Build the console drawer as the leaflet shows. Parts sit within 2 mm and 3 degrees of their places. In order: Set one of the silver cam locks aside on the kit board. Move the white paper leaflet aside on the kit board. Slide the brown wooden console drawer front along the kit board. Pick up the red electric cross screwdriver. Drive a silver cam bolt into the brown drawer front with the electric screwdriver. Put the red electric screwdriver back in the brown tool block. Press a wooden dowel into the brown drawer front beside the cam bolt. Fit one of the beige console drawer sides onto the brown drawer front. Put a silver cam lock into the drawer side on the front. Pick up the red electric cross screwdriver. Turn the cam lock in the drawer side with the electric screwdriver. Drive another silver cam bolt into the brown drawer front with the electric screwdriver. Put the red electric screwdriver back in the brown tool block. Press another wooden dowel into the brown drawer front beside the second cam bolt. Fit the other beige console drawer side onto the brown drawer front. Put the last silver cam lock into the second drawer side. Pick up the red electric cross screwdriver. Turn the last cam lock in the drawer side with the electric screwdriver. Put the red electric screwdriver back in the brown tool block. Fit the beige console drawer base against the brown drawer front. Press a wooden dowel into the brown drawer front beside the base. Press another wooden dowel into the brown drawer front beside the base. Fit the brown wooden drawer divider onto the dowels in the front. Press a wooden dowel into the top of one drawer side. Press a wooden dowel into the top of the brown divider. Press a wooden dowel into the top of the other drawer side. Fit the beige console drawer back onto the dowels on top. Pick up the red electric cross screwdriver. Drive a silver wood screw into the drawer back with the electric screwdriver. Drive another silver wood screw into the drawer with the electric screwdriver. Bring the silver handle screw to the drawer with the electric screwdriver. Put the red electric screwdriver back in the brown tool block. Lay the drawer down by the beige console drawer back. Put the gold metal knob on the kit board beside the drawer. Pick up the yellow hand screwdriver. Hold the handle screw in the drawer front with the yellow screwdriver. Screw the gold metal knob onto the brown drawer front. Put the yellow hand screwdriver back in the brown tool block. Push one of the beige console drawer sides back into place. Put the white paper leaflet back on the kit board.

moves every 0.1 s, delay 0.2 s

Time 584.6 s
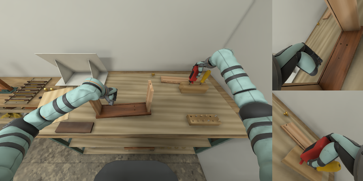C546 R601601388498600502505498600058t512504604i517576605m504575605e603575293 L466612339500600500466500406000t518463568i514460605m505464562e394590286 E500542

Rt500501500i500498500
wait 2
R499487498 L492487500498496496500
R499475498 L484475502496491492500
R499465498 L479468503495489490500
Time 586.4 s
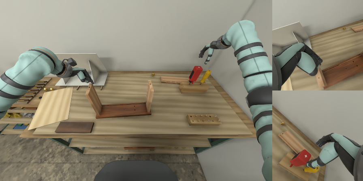C546 R601574388498600502505498600062t512502605i518577605m504577605e602561298 L439582344554584491518478404000t518463568i514460605m505464562e374571272 E500542

L478496502494488489500
L478497502495487489500
L479498502495487489500
L479499502494487489500e497503491
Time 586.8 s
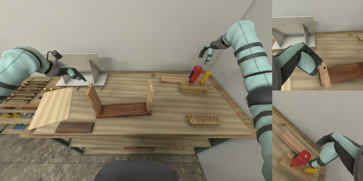C546 R601574388498600502505498600062t512502605i518577605m504577605e602561298 L431580345567574495530467410000t518463568i514460605m505464562e372570268 E500542

L479500502494487489500
L479500502494487489500
L479499502494487489500
L479499501495487489500
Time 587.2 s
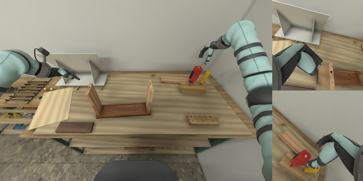C546 R601574389498600502505498600062t512502605i518577605m504577605e602561298 L421579347581559505541452422000t518463568i514460605m505464562e369570261 E500542

L479500501495487488500
L480501502494487488500
L480501502494487489500
L480501501495487489500e499503494
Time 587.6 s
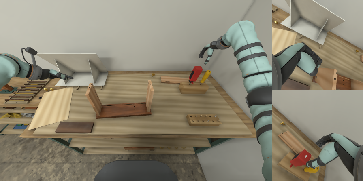C546 R601574389498600502505498600062t512502605i518577605m504577605e602561298 L412579349587546516544439434000t518463568i514460605m505464562e367570257 E500542

L480501501495487489500e499504494
L480502501494487489500e499503495
L480504501494488489500
L480505501495488489500
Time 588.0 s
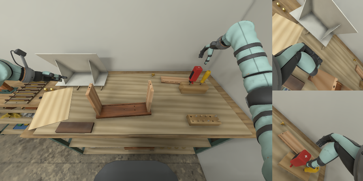C546 R601574389498600502505498600062t512502605i518577605m504577605e602561298 L402580351589531532544425451000t518463568i514460605m505464562e366571253 E500542

L480506502495487489500
L481508502494487489500
L481509501494487488500
L481511501494487488500
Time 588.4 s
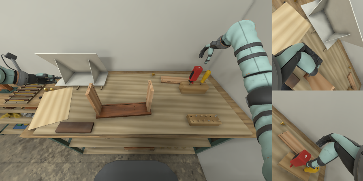C546 R601574389498600502505498600062t512502605i518577605m504577605e602561298 L394582352587521545539415464000t518463568i514460605m505464562e366571251 E500542

L481512501494487489500
L481515501494487489500
L482517502495487489500
L482520502495487489500
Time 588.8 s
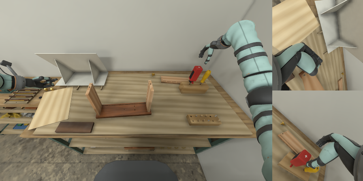C546 R601574389498600502505498600062t512502605i518577605m504577605e602561298 L385587354579510560528406479000t518463568i514460605m505464562e366573249 E500542

L481522501494487489500
L481524501494487489500
L483524501495488490500
L490515501497492494500
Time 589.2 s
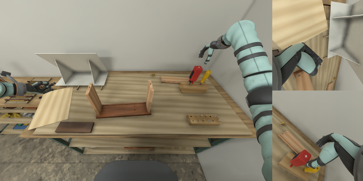C546 R601574389498600502505498600062t512502605i518577605m504577605e602561298 L376596355568503574514401492000t518463568i514460605m505464562e367577248 E500542

hold
hold
hold
hold
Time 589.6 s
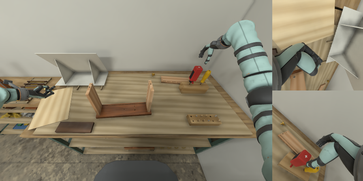C546 R601574389498600502505498600062t512502605i518577605m504577605e602561298 L371604356558500581504400498000t518463568i514460605m505464562e368580248 E500542

hold
R501499498
R502499498 L501497499
hold
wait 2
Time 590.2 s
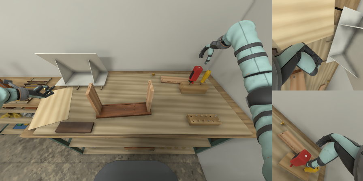C546 R601574388498600502505498600062t512502605i518577605m504577605e602561298 L371603356558501581505400498000t518463568i514460605m505464562e368580248 E500542

L497505499498497497500
L493511500497494495500
R500499499 L494508500
L499502499500499499500
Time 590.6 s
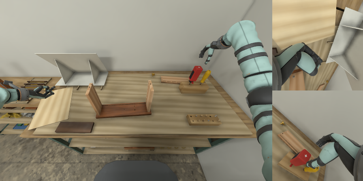C546 R601574388498600502505498600062t512502605i518577605m504577605e602561298 L370605357556501583502400500000t518463568i514460605m505464562e368580249 E500542

hold
hold
hold
B498507500
B495519500
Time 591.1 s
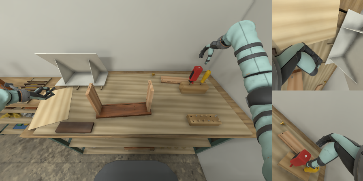C546 R601574388498600502505498600062t512502605i518577605m504577605e602561298 L369607357554500584500400500000t518463568i514460605m505464562e369581249 E500542

B491532500
B487543500
B485551500
B484556500
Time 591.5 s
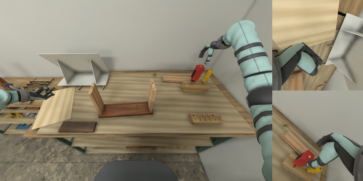C546 R600575388497600502505498600062t512502605i518577605m504577605e599561297 L367606356554501584501400500000t518463568i514460605m505464562e365581248 E500542

B483558500
B484555500
B486550500
B488541500
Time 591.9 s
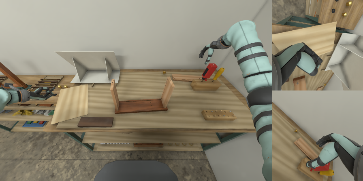C546 R602574388498600502505498600062t512502605i518577605m504577605e600561297 L369607357554500584500400500000t518463568i514460605m505464562e367581248 E500542

B491531500
B495518500
hold
hold
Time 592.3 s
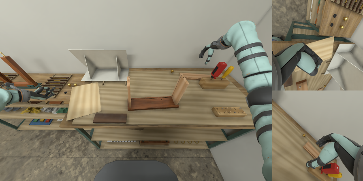C546 R602573389499600502505498600062t512502605i518577605m504577605e604561298 L370607357554500584499400500000t518463568i514460605m505464562e371581249 E500542

hold
hold
hold
R496496497
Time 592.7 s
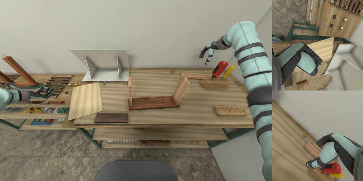C546 R602575389498600502505498600062t512502605i518577605m504577605e601561297 L369606357554500584500400500000t518463568i514460605m505464562e368581249 E500542

hold
hold
hold
hold
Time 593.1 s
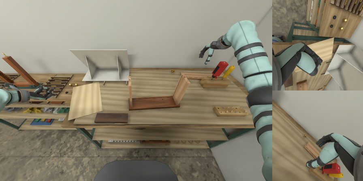C546 R602574388498600502505498600062t512502605i518577605m504577605e603561298 L369607357554500584500400500000t518463568i514460605m505464562e369581249 E500542

Lt500500501i500499501
Lt500500511i499489503m500500507
Lt498512529i500472503m499493523
Lt496535536i501458501m498471539
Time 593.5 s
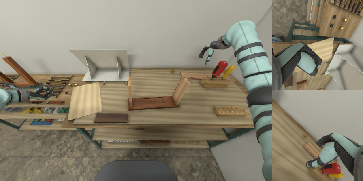C546 R601574388498600502505498600062t512502605i518577605m504577605e602561297 L369607357554500584500400500000t518463568i514459605m505464562e368581249 E500542

Lt496545525i503461497m499452535
Lt497536509i504474496m499459520
Lt499520498m500473504
Lt499508498m500487500
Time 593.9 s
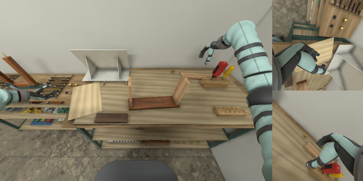C546 R602574388498600502505498600062t512502605i518577605m504577605e602561298 L369607357554500584500400500046t514490605i515423607m503440601e369581249 E500542

hold
Lm500496500
L499498501502500501500t500493501i500504501m500504500
L494499506506501504500t500489501i500509501m500511500
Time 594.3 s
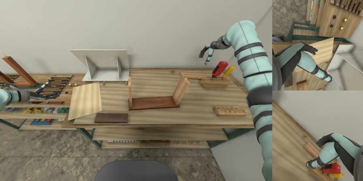C546 R601574388498600502505498600062t512502605i518577605m504577605e602561298 L369607357554500584500400500081t513510603i518411604m503411606e369581249 E500542

L491507508508502505500t500487501i500512501m500511500
L494525501503500502500t500488500i500512500m500511500
L498541493497498499500t500489500i500510500m500511500
L504548490495499497500t500488500i500510500m500511500
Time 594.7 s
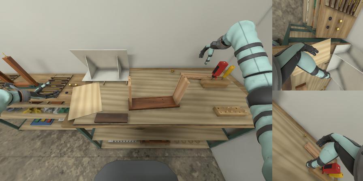C546 R601574388498600502505498600062t512502605i518577605m504577605e602561298 L366610359556496583504400492064t513498605i518422606m503421606e371586251 E500542

L509549491495499496500t500493500i500511500m500512500
L509547496t500495500i500504500m500505500
L507542499498500500500t500497500i500505500m500505500
L506531500t500497500
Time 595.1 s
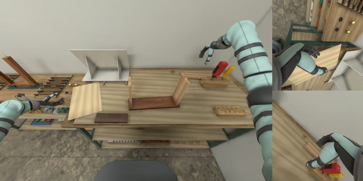C546 R601574388498600502505498600062t512502605i518577605m504577605e602561298 L368632356554499584500400499040t513487605i518435606m503435606e377595253 E500542

L504519500i500504499m500503499
L502507500t500500499i500501500
L501500499t500499500
Lt500499500
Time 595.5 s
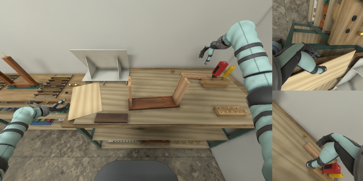C546 R601574388498600502505498600062t512502605i518577605m504577605e602561297 L370644356555500584500400500034t513484605i518438606m503438606e381599256 E500542

L500498499
L501498501t500497500i500505500m500503501
L505497506t500495500i500506500m500504501
L508497510t500495500i500506500m500505500
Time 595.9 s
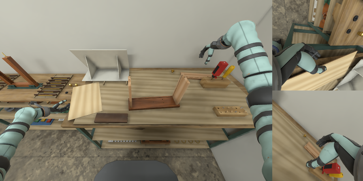C546 R601574388498600502505498600062t512502605i518577605m504577605e602561298 L370644357554500584500400500032t513483605i518438606m503439605e381599257 E500542

L509497511t500495500i500505500m500505500
L510497512t500496500
L510497511t500496499i500504499m500502499
L508497509t499500500i500501500m500501500
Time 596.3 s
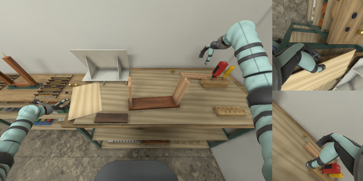C546 R601574388498600502505498600062t512502605i518577605m504577605e602561298 L373644361554500584500400500022t513478605i518445606m503444605e382599260 E500542

L504498504t500498499i500502499m500502499
Lt501490497i500507497m500503499
Lt500499500i500499500m500498501
Lm500498501
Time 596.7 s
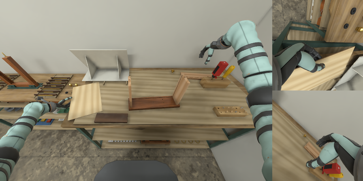C546 R602574388498600502505498600062t512502605i518577605m504577605e602561297 L375644365554500584500400500015t513475604i518448605m504448604e384599263 E500542

Lt499503502i500499502m500501502
Lt500498501i500503500m500503501
Li500505500
Lt500495500i500506500m499505500
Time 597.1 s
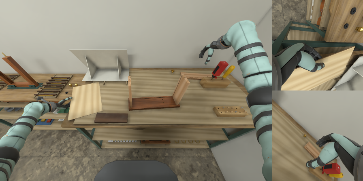C546 R602574388498600502505498600062t512502605i518577605m504577605e602561298 L375644365554500584500400500013t513474604i518447605m504448604e384599263 E500542

Lt500495500m499505500
Lt500495500i500506500m500505500
Lt500495500i500500499m500499500
Li500502499m500501499
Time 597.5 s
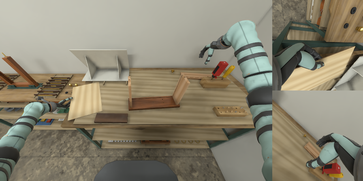C546 R601574388498600502505498600062t512502605i518577605m504577605e602561297 L376644365554500584500400500002t513469605i518454606m503454605e384599263 E500542

Lt502482492i499514494m500507497
Lt504469481i498525487m501513493
Lt506462473i496530482m501516491
Lt505465477i495525485m501513493
